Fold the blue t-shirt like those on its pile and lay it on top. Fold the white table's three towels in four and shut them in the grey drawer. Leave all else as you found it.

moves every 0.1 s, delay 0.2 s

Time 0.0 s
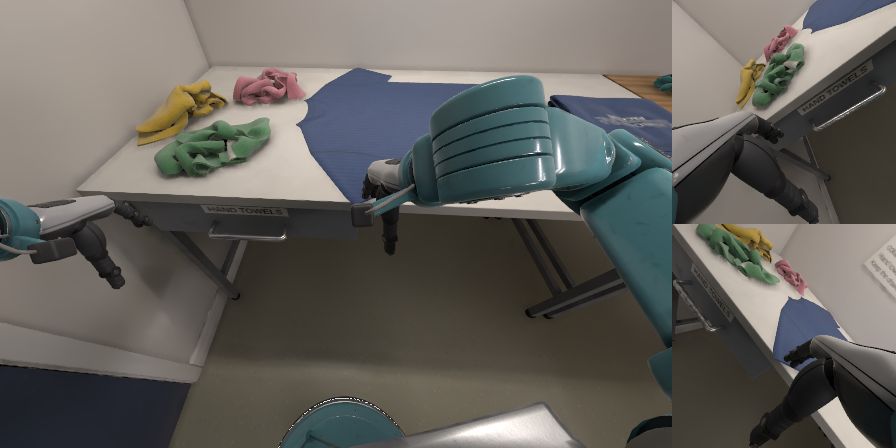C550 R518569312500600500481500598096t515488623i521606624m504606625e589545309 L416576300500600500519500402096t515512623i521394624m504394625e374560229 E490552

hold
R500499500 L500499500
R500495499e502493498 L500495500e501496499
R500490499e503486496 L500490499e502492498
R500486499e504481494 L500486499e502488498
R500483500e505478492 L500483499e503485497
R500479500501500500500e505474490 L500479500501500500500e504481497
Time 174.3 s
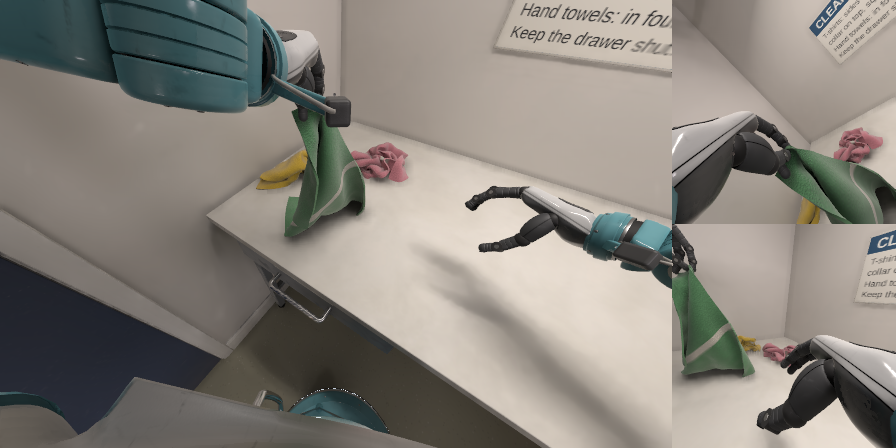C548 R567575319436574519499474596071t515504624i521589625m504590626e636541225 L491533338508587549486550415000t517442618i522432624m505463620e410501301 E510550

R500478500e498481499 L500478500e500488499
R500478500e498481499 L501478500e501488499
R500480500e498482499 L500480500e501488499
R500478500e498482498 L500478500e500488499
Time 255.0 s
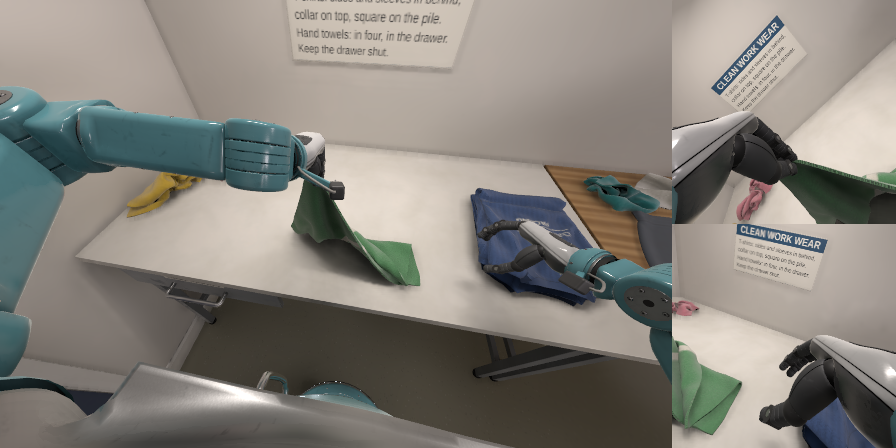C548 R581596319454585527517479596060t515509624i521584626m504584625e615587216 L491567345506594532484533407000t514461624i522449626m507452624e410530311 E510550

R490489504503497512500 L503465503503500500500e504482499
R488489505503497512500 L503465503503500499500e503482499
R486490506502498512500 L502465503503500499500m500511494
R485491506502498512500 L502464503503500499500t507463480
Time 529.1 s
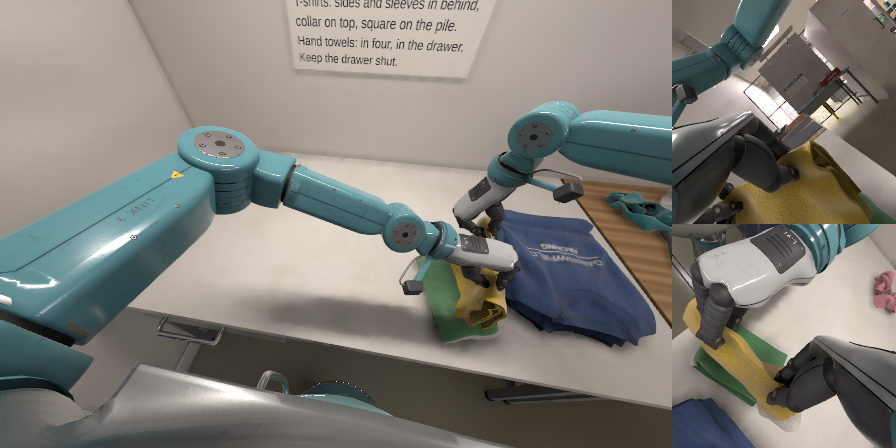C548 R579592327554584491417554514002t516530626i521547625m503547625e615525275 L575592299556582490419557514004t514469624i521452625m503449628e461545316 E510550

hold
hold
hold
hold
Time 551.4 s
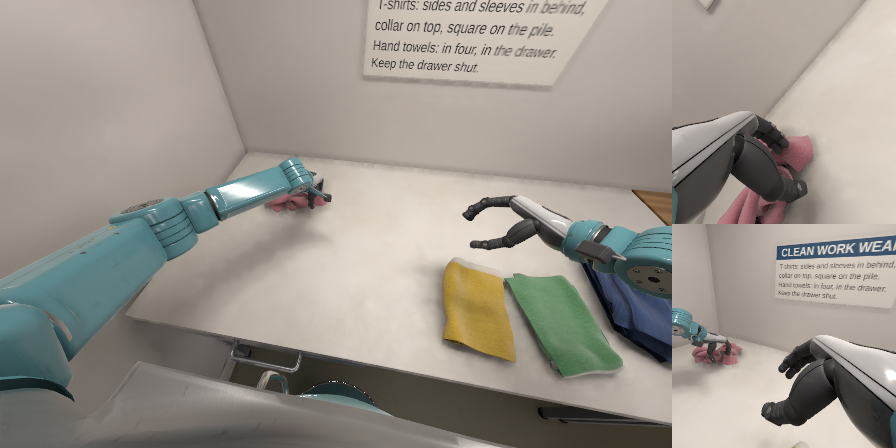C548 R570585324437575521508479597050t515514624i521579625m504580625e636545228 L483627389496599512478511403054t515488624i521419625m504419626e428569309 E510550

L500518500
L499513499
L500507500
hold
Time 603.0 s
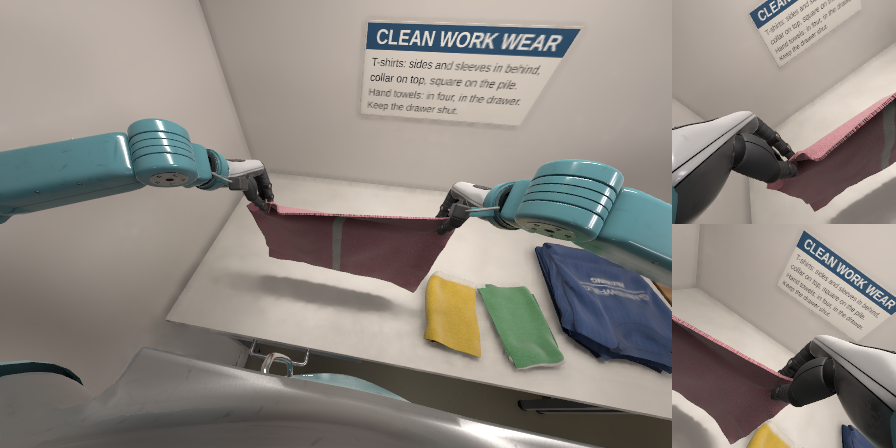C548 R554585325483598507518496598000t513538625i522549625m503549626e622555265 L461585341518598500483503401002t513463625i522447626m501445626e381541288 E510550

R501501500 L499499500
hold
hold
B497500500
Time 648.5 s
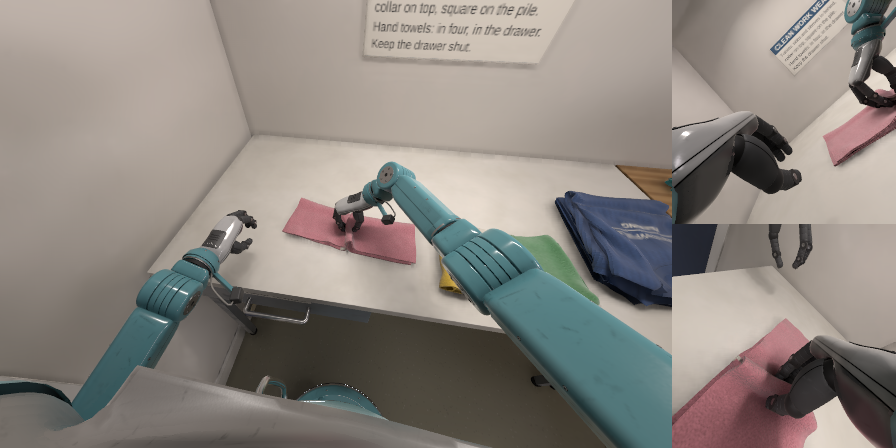C548 R508629360499600501403499525017t514525625i521556627m504557626e554567291 L446608337511579561487562422024t515473624i521434625m504434625e411601224 E510550

Rm500494499
R502504499m500494499
Rt502518496i498491496m500495497
Rt503532490i497482491m501491494
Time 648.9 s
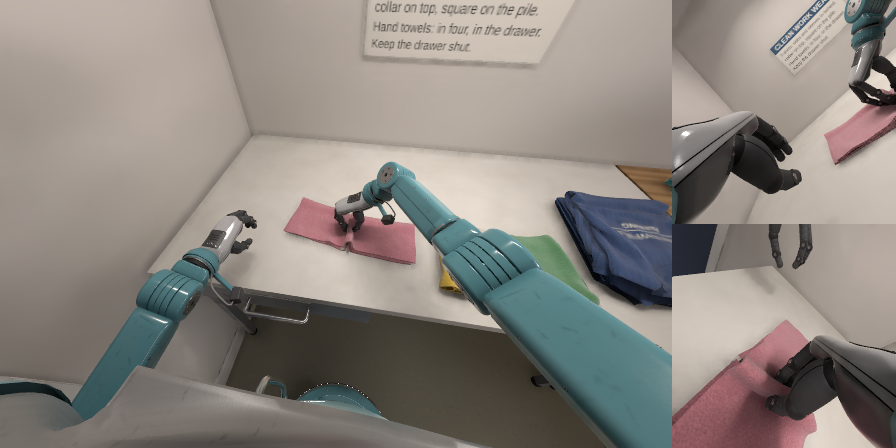C548 R508629360499600501403499525012t514524624i522550625m504551626e554567291 L446608337511579561487562422024t515473624i521434625m504434625e411601224 E510550

Rt505542483i497476487m501487492
Ri497476487m501488493
hold
Rt505539483i497476486m501487493
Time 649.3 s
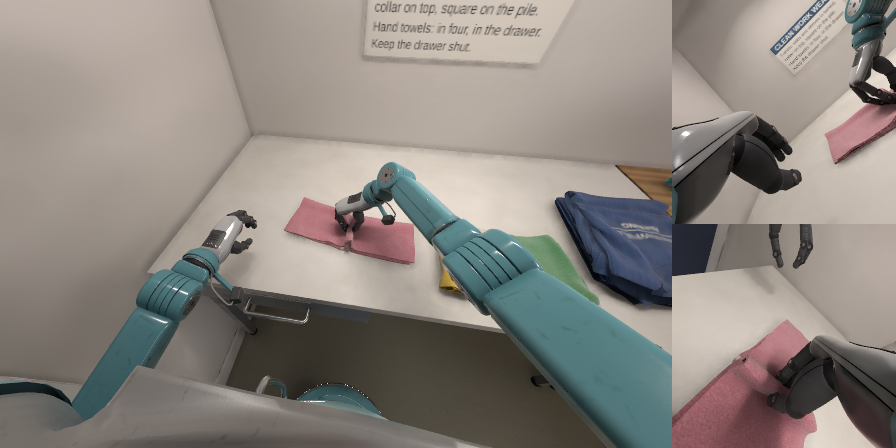C548 R509629360499600501403499525006t515528624i521548625m505549625e554567291 L446608337511579561487562422024t515473624i521434625m504434625e411601224 E510550

Rt505540482m502487493
Rm503486493
hold
hold
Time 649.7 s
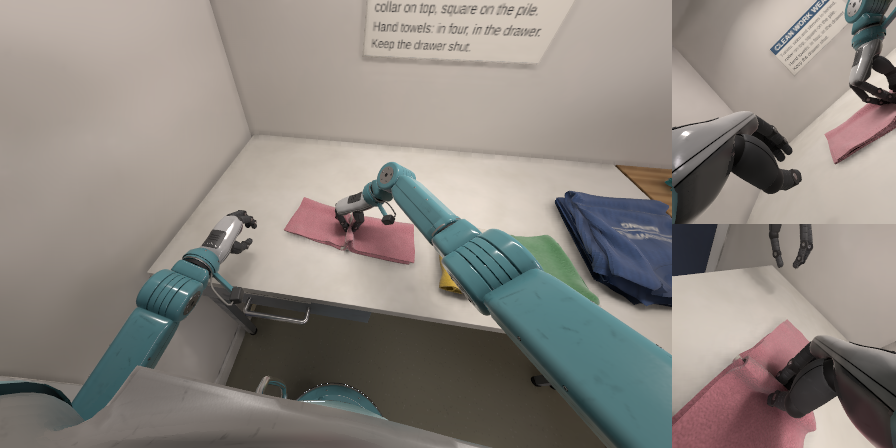C548 R509629360499600501403499525004t515529624i521547625m504549625e554567291 L446608337511579561487562422024t515473624i521434625m504434625e411601224 E510550

hold
R501500500e507500499
R501496500e510500499
R501490500e511500500
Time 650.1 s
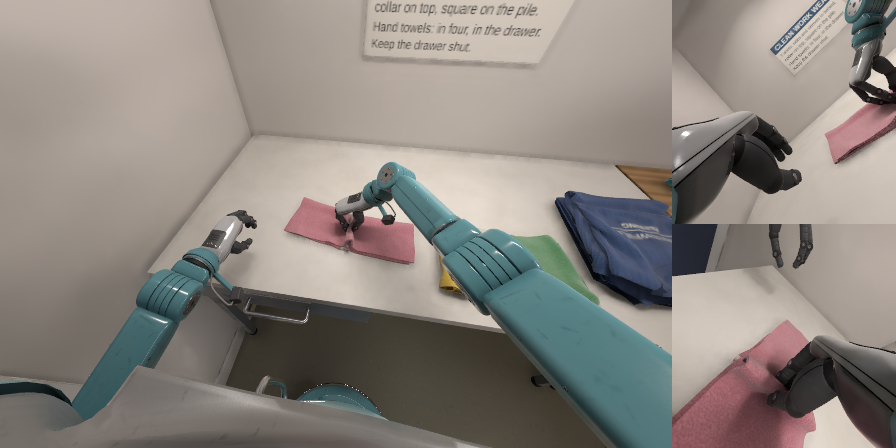C548 R509629360499600501403499525004t515529624i521547625m503548625e554567291 L446608337511579561487562422024t515473624i521434625m504434625e411601224 E510550

R500484499e512498501
R499482499e512495502
R500482500e512493502
R500483500e511492503
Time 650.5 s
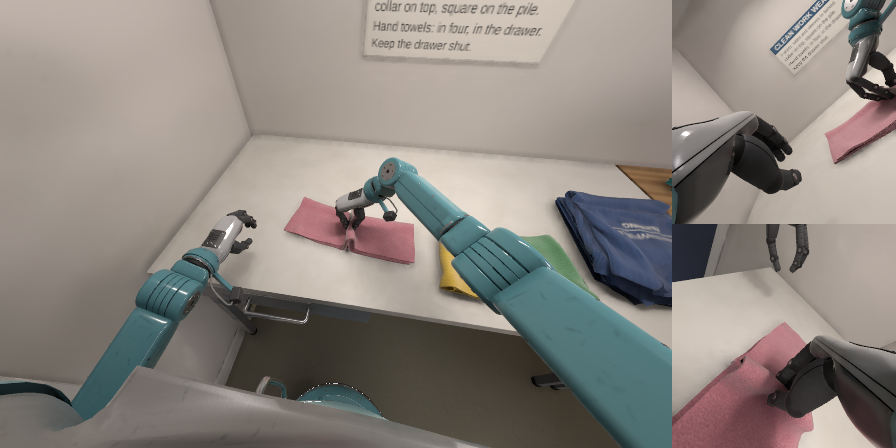C548 R509625360499600501403499525004t515529624i521547625m503548625e559567291 L446607337511579561487562422024t515473624i521434625m504434625e410601224 E510550

R500483500e511491503
R500482500e510490503
R500482500e508491502
R500483500
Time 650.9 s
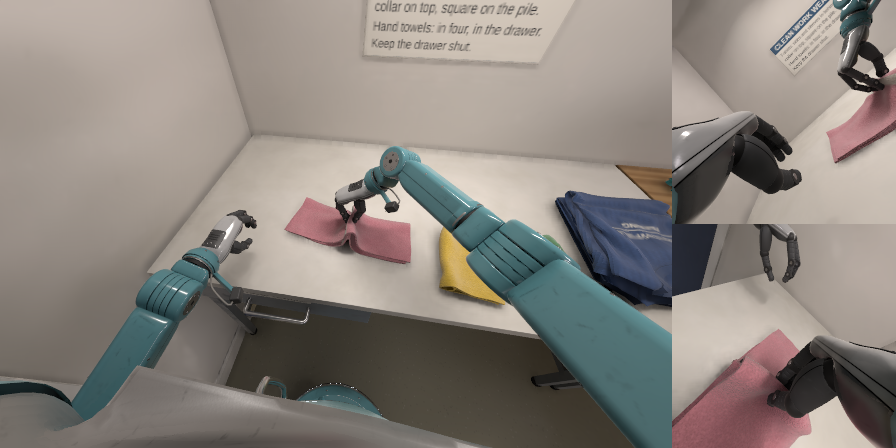C548 R509617360499600501403499525004t515529624i521547625m503548625e564564293 L446607337511579561487562422024t515473624i521434625m504434625e410601224 E510550

R500483500
R500486500
R500490500
R500494500
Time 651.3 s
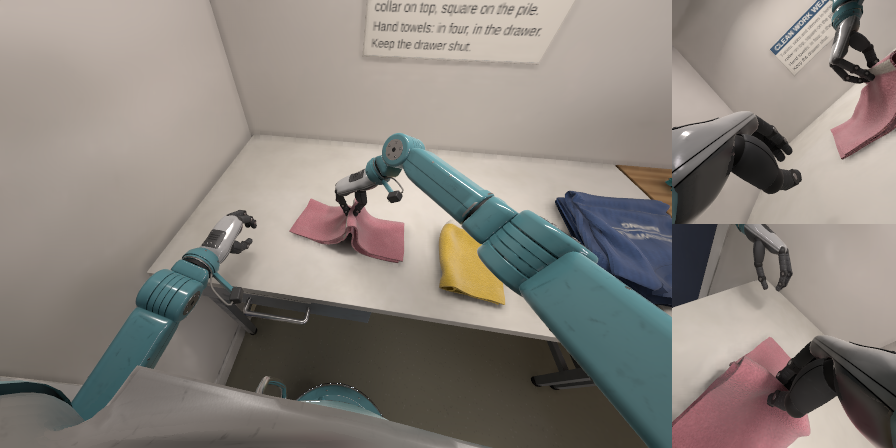C548 R509610360499600501403499525004t515529624i521547625m503548625e566561294 L446607337511579561487562422024t515473624i521434625m504434625e410601224 E510550

Rt505541482
R500500500
hold
hold
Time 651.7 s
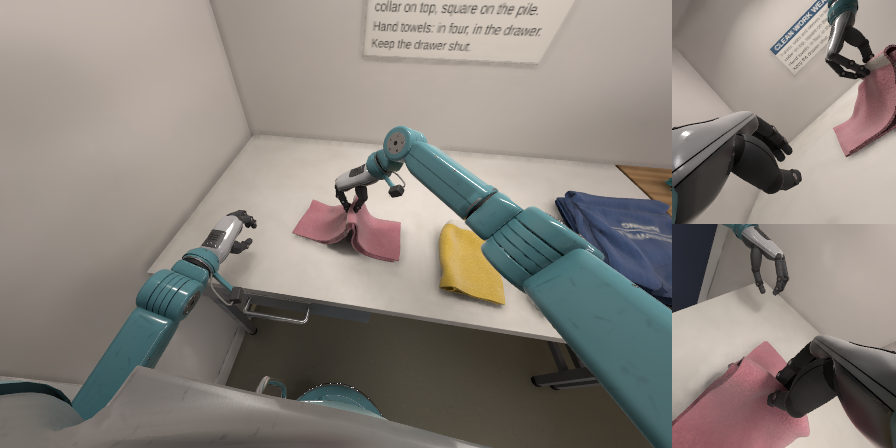C548 R509607360499600500403499525004t515529624i521547625m503548625e567560294 L446607337511579561487562422024t515473624i521434625m504434625e410601224 E510550

hold
R500495500
R500490500
R500483500
R500479500
R500477500
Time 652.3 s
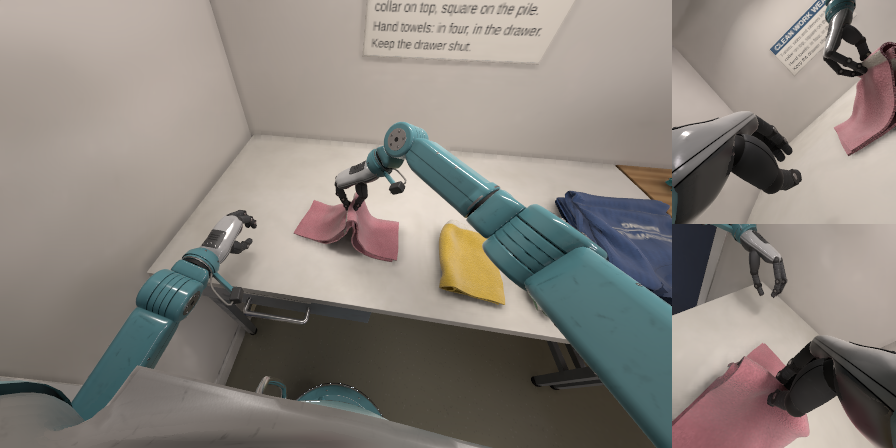C548 R509604360499600500403499525004t515529625i521547625m503548626e567559294 L446607337511579561487562422024t515473624i521434625m504434625e410601224 E510550

R500477500500501500500
R500476500
R500475501500502500500
R500474501500504500500
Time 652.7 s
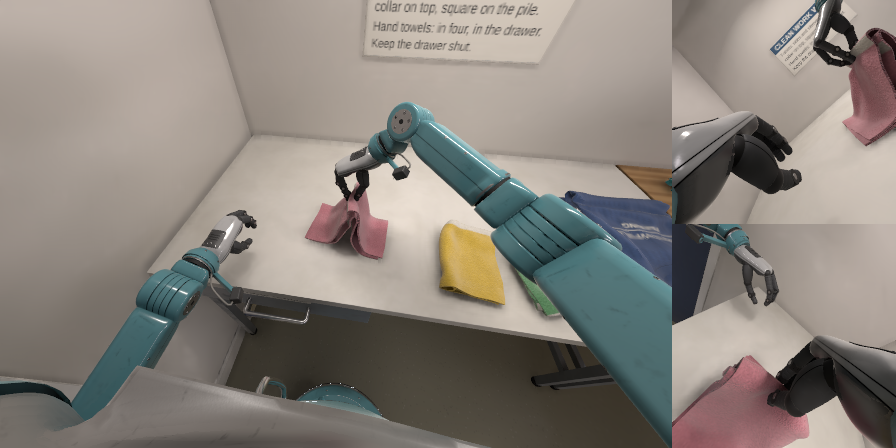C548 R509595360499600501403499525004t515529624i521547625m503548626e569555295 L446607337511579561487562422024t515473624i521434625m504434625e410601224 E510550

R501474501500506500500
R501476501500507500500
R501480501500507500500
R502486502500509500500e508492500
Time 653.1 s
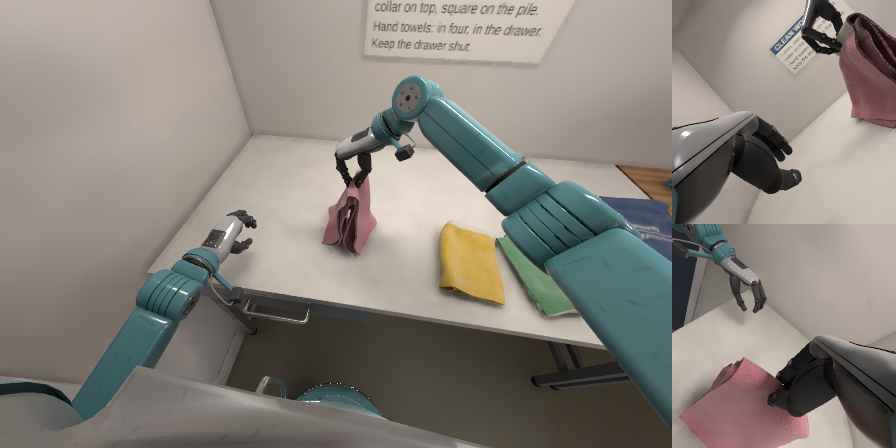C548 R509584360499600501405499532004t514529624i521547625m503549626e570551296 L446607337511579561487562422024t515473624i521434625m504434625e410601224 E510550

R502491503500511501500
R503493503500512501500
R504494504500512500500
R504495504500513500500
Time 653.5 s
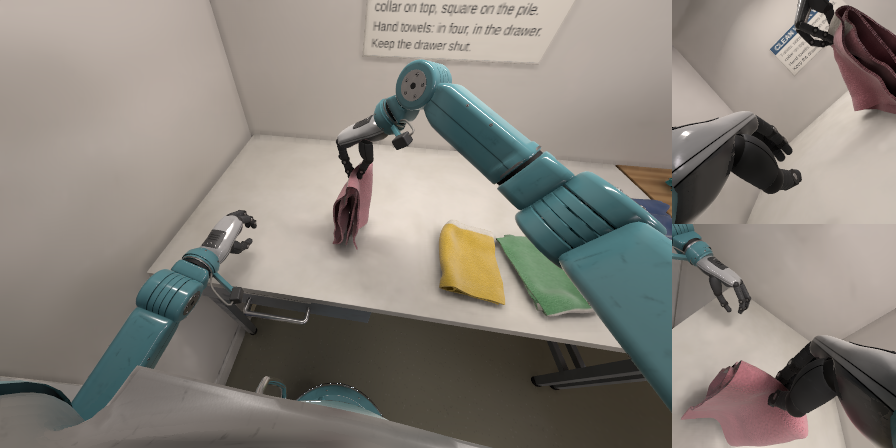C548 R510578361499600501411498545004t513529624i521547625m503549626e573548296 L446607337511579561487562422024t515473624i521434625m504434625e410601224 E510550

R505496505501513500500
R506496506501513500500
R505496506500513501500
R505496506500513501500
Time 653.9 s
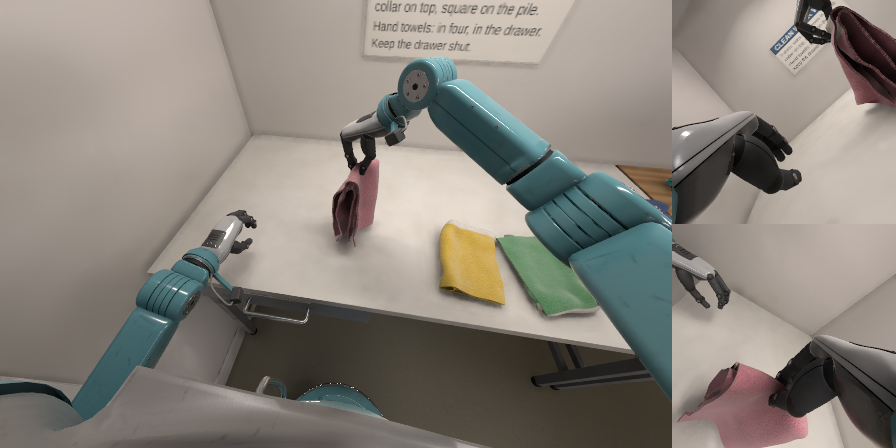C548 R512576363499600502421498561004t513529624i521547624m503549626e576547296 L446607337511579561487562422024t515473624i521434625m504434625e411601224 E510550

R506497507501512500500
R506498507501512500500
R506498506500513500500m503485492
R506498506500513500500
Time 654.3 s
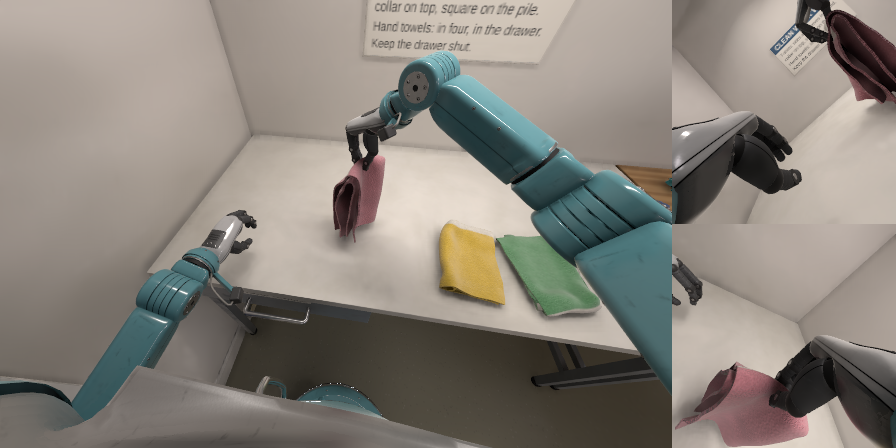C548 R514575366498600503433497574004t512529624i521547624m503549626e577547296 L446607337511579561487562422024t515473624i521434625m504434625e410601224 E510550

R505498506501513500500
R505499506501513500500
R505499506500513500500
R504500506500512500500
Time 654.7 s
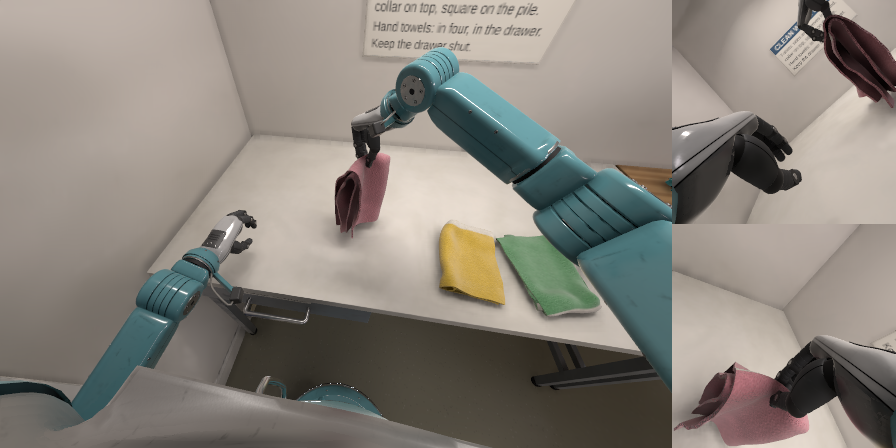C548 R516574368499600504449496586004t511529624i521546624m503549626e578546296 L446607337511579561487562422024t515473624i521434625m504434625e410601224 E510550

R504500505500512500500
R504500505500513500500
R504500506501513500500e497495501
R504501506501513500500
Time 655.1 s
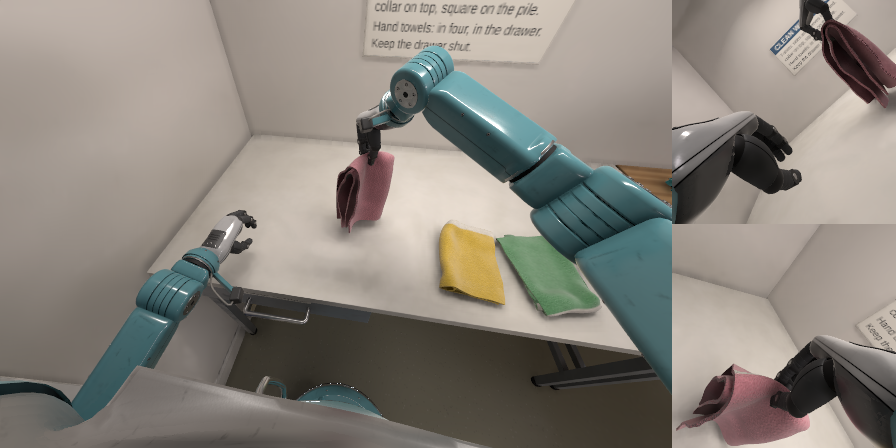C548 R518574371499600504465496594004t510529624i521546624m503549627e577545296 L446607337511579561487562422024t515473624i521434625m504434625e411601224 E510550

R505500505501513500500
R504500505500513500500
R504500506500513500500
R504501506500513500500
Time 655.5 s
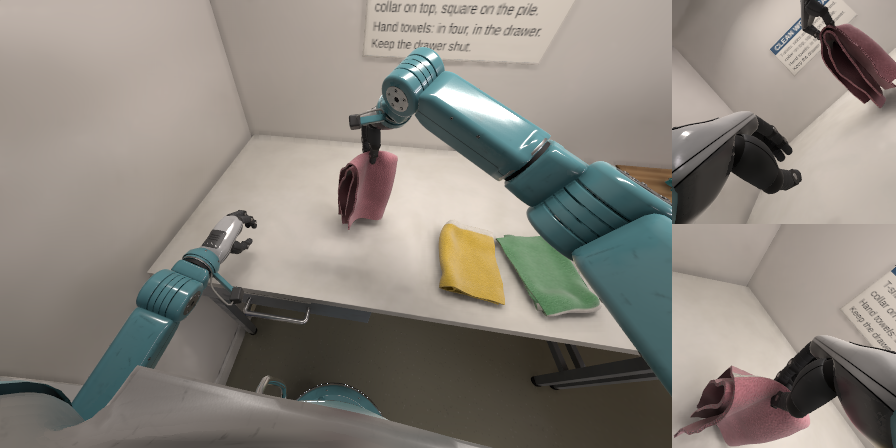C548 R520574373500600505484495599003t510529624i521546624m503550627e575544296 L446608337511579561487562422024t515473624i521434625m504434625e411601224 E510550

R504502505501512500500
R505502505501512499500m503484491
R504502505500512499500
R503501505500511500500
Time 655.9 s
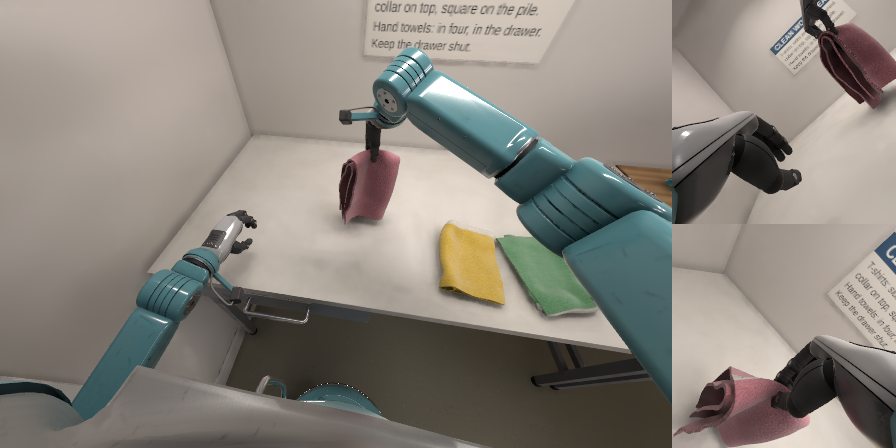C548 R522575376500600505503495600003t509529624i521546624m503550627e572543297 L446608337511579561487562422024t515473624i521434625m504434625e411601224 E510550

R502501503500508500500
hold
R500500500500501500500
hold
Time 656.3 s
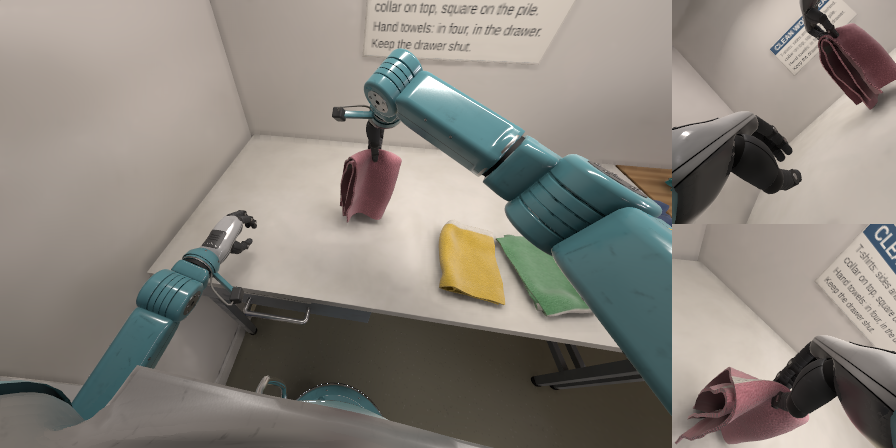C548 R523576378502600505516495599003t509530624i521545624m504550627e568543298 L446608337511579561487562422024t515473624i521434625m504434625e411601224 E510550

hold
hold
hold
hold
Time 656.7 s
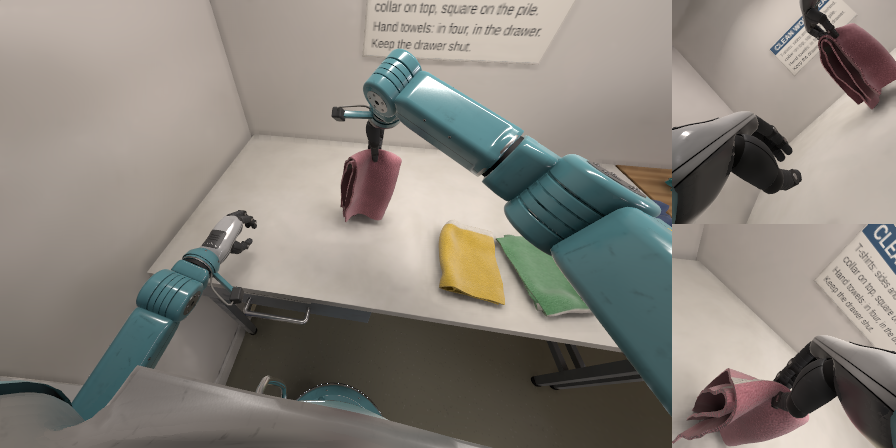C548 R523576378502600505516495598003t508530624i521545624m504550627e567543298 L446608337511579561487562422024t515473624i521434625m504434625e411601224 E510550

hold
hold
hold
hold
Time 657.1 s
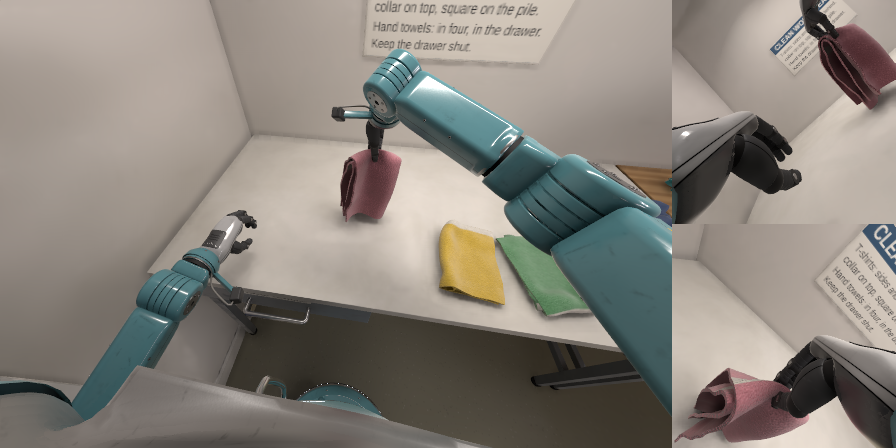C548 R523576378502600505516495599003t508530624i521545624m504550627e567543298 L446608337511579561487562422024t515473624i521434625m504434625e411601224 E510550

hold
hold
hold
hold
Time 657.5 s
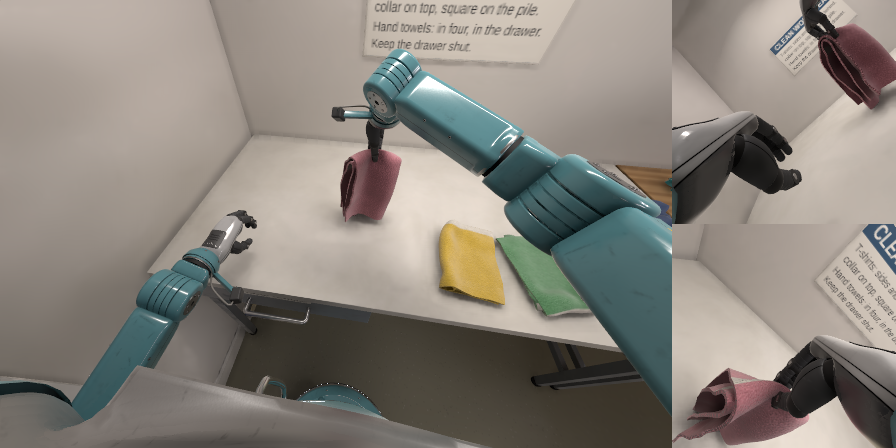C548 R523576378502600505516495599003t508530624i521545624m504550627e567543298 L446608337511579561487562422024t515473624i521434625m504434625e411601224 E510550

hold
hold
hold
hold
hold
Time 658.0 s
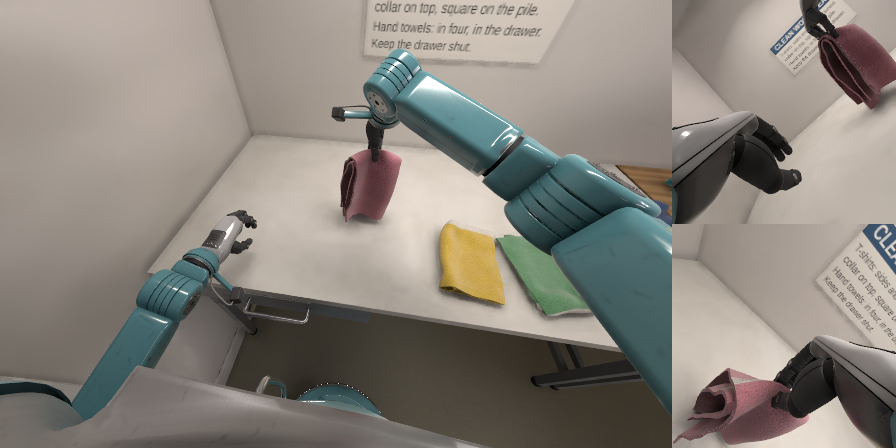C548 R523576378502600505516495599003t508530624i521545624m504550627e567543298 L446608337511579561487562422024t515473624i521434625m504434625e411601224 E510550

hold
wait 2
R500501495503500500500
R499503488507500499500
R498505480511500498500
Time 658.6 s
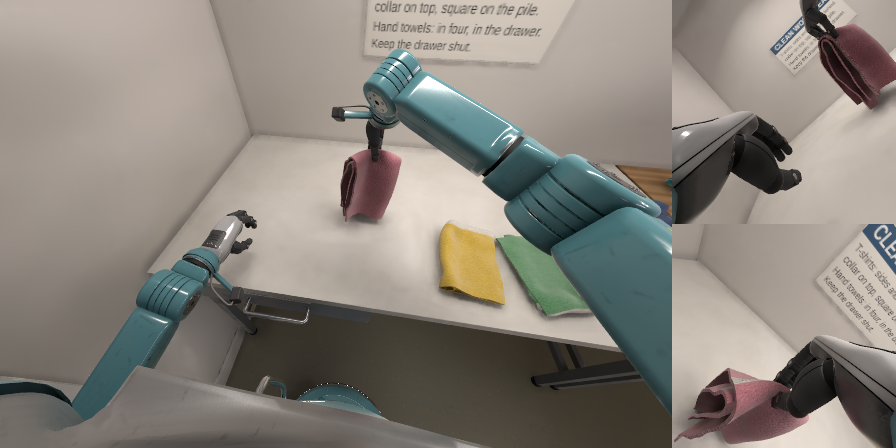C548 R523576378502600505516495599003t508530624i521545624m504550627e567543298 L446608337511579561487562422024t515473624i521434625m504434625e411601224 E510550

R497506475514500497500e525514493
R496508472512500498500
R495509472508500499500
R495510473506500499500m502483490
